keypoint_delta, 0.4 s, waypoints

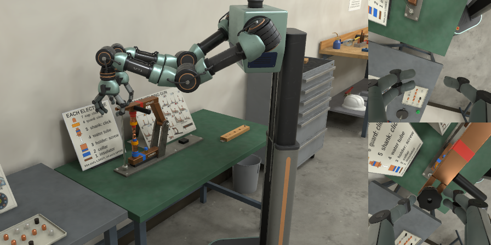R -303 565 1743, 0 100 0, 100 0 -3, 53, tips 0 -36 145, 12 34 147, -12 35 147. L -294 526 1450, 0 100 -1, 90 -1 -43, 49, tips 0 33 129, 12 -32 130, -12 -32 130. Base. Camera 940, 0 36 93, 100 1 0

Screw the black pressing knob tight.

R500500500512500499489500499t500506500i500493500m500493500 L500500500496500502504500498t500501500i500500500m500500500 B500500500
